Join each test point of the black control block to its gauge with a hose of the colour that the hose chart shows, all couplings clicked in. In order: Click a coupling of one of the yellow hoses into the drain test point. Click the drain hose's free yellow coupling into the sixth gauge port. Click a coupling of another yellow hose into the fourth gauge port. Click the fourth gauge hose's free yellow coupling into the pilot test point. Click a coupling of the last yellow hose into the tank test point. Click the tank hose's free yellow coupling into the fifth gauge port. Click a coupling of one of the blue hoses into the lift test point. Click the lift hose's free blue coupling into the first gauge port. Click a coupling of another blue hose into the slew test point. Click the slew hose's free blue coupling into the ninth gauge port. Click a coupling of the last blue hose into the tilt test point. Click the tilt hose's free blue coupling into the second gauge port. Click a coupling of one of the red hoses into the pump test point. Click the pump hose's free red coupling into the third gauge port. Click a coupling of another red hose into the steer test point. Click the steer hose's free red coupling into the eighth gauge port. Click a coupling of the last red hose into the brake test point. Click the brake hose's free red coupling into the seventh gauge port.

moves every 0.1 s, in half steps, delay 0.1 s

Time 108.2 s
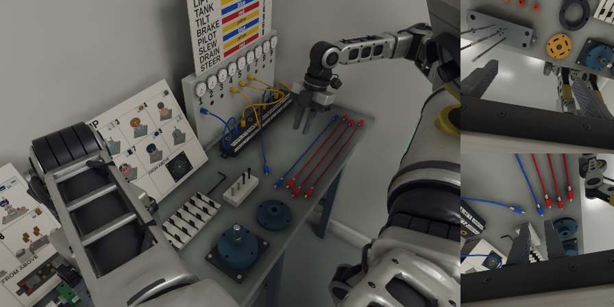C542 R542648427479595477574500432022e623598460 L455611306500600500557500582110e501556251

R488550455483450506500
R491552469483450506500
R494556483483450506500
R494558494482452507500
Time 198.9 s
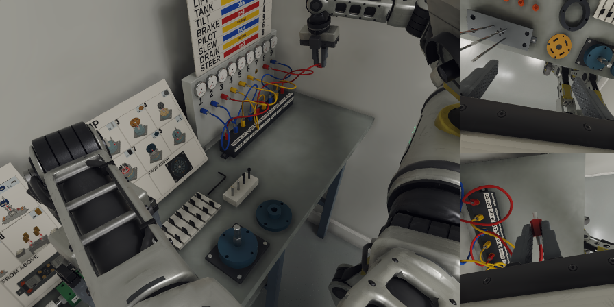C542 R568628495518598511587490452015e624580460 L455611306500600500557500582110e502556251

R466498511500442511500e504496499
R465498510504442510500e500494500
R462498510507444510500
R458498511513444510500
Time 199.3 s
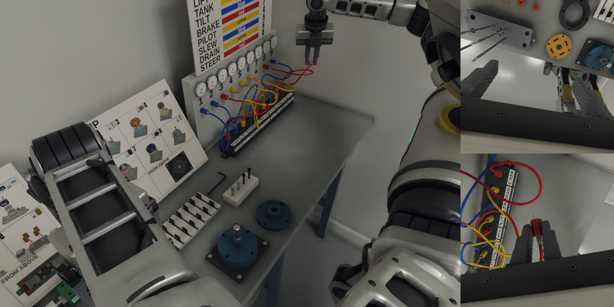C542 R560627497504598517600497493015e624579460 L455611306500600500557500582110e502556251

R455498514517446508500
R452500514521446507500
R449498514525448506500
R444500517531452506500
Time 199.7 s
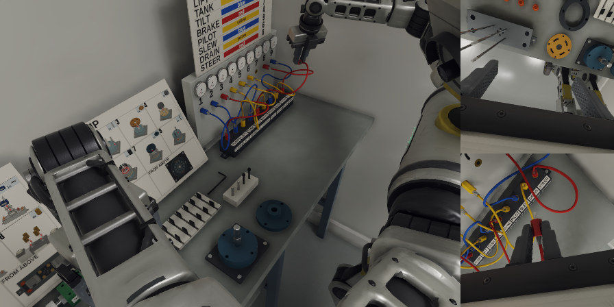C542 R550627500489595529594501534015e624580460 L455611306500600500557500582110e502556251

R439506521534454506500
R439522530537456503500e483506503
R439544544537456500500e477510503
R442566555531458497500
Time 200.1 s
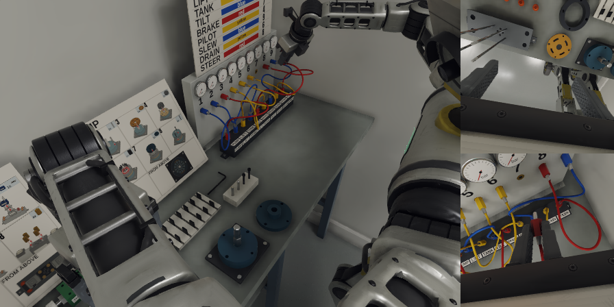C542 R537630506474585546577489563015e621582460 L455610306500600500557500582110e502556251

R449580560527464496500
R459576555520474497500
R468556544511486497500
R478530531506496500500
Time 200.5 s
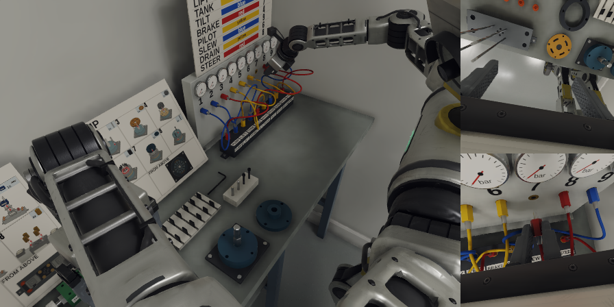C542 R526646518464577553559475577015e612587461 L455611306500600500557500582110e502556251

R489512514
hold
hold
hold
hold
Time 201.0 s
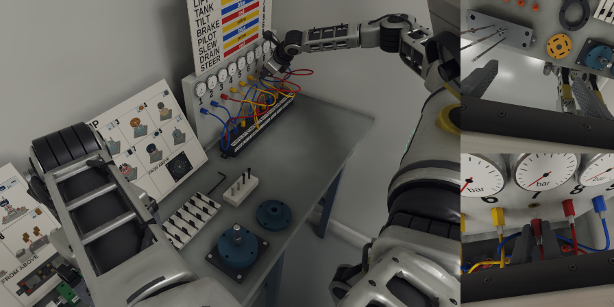C542 R524648521464576554559474577015e607590461 L455611306500600500557500582110e502556251

R497500506499500499500
R490498510499498499500
R486498511
R486498511
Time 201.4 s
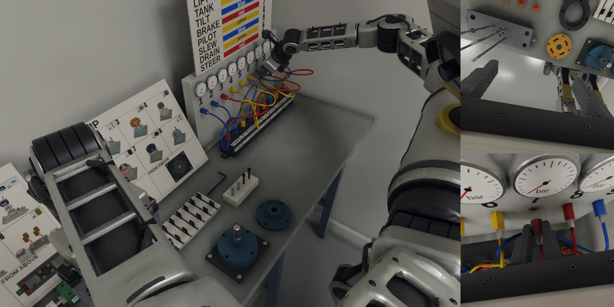C542 R523648522464577553558474577015e606590461 L455611306500600500557500582110e502556251

R486498509501500501500
R484496510
R477494514503498506500
R473492516504496507500
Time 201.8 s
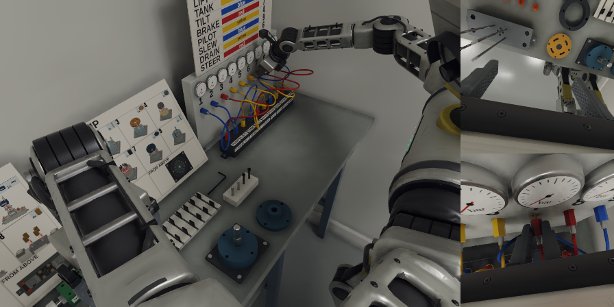C542 R521648523464577552558474578015e602590460 L455610306500600500557500582110e502556251

R469490517
R463490520507498507500
hold
hold
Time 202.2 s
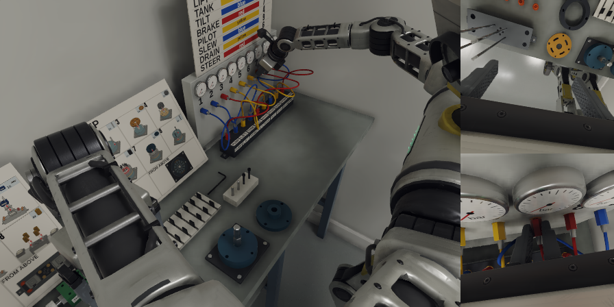C542 R520648524465578552557474578015e599591460 L456610306500600500557500582110e502556251

R482494510506498508500
R492498506503498506500
R497500503501500504500
R501502499500500500500
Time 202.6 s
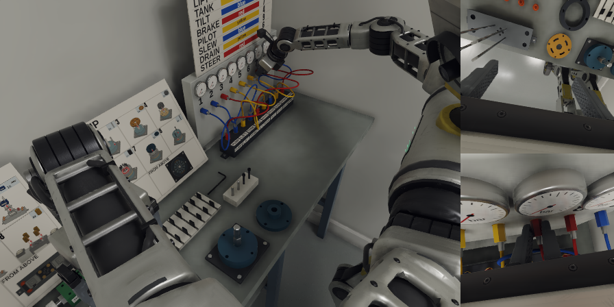C542 R520648525464577552557474578015e600591460 L455610306500600500557500582110e502556251

R501502499
R503502500500500500500
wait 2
R504498499499500499515
R506492494
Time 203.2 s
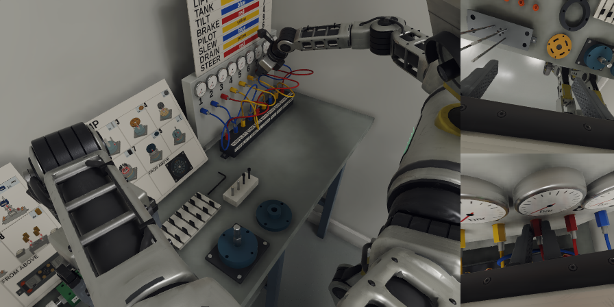C542 R520648525464577553558474578015e601591460 L455611306500600500557500582110e502556251

R513472482e524476504 Le501500499
R521450467499500499500
R534430452491500494500
R546418439483500489500
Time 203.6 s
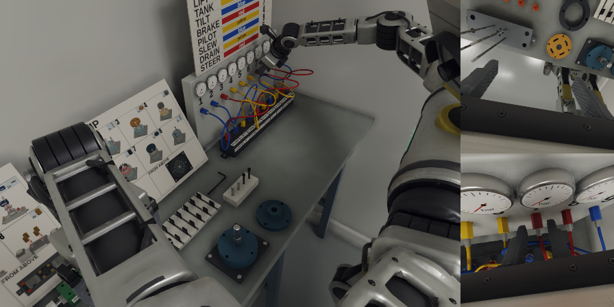C542 R523642521464578552557474578030e606587461 L455611306500600500557500582110e502556251

R559420429476500485500
R570434421473500482500
R582456418473500482500
R590474418476500482500e565490491
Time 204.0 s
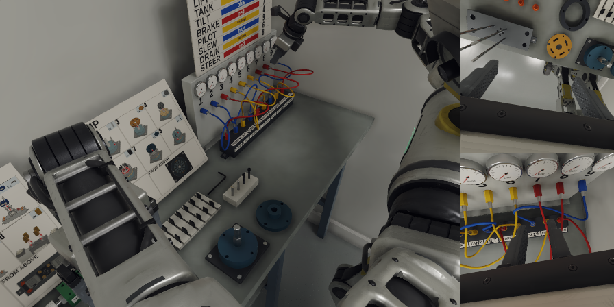C542 R535626506473588539555481581030e618580460 L455611306500600500557500582110e502556251

R593482418479500485500e571498488
R593486415483500489500e578510484
R592500416490500493500
R589518419
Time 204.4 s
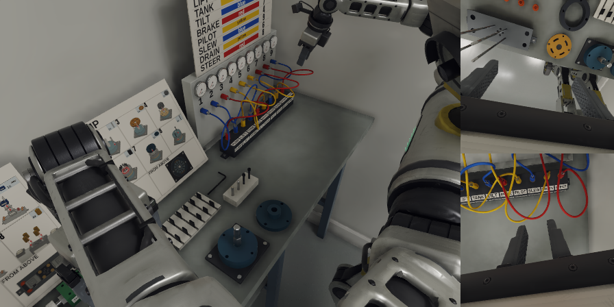C542 R554621488482595526553487584030e634580458 L455610306500600500557500582110e502555251

R576536429501500501500
R556546443504500504500
R531532469503500503500
hold
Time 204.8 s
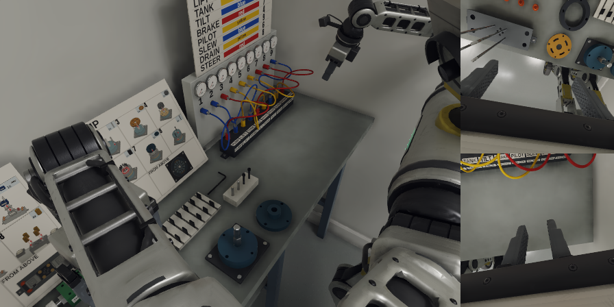C542 R571628472481594527554487583030e652588451 L455611306500600500557500582110e502556251

R501502499
hold
R500500500
hold
hold
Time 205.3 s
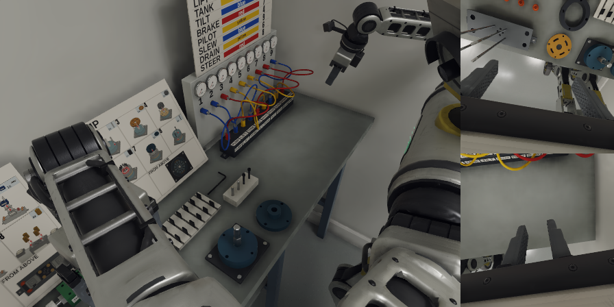C542 R572629471481594527554487583030e653589450 L455611306500600500557500582110e502556251

hold
hold
hold
hold
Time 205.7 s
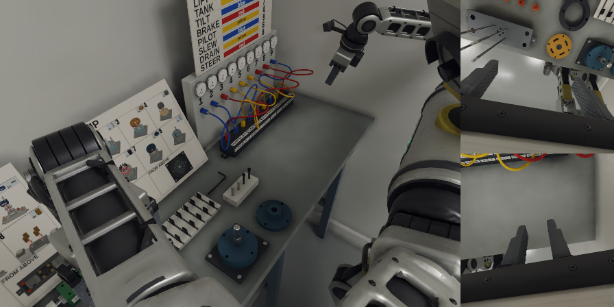C542 R572629471481594527554487583030e653589450 L455611306500600500557500582110e502556251

hold
hold
hold
hold
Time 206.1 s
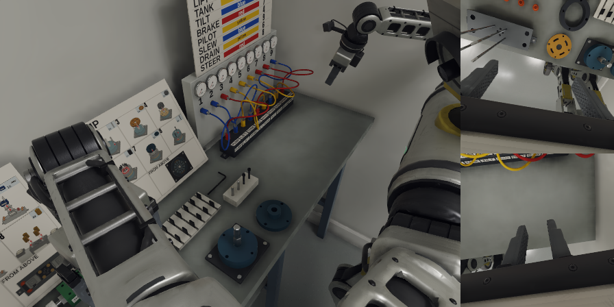C542 R572629471481594527554487583030e653589450 L455611306500600500557500582110e502556251

done
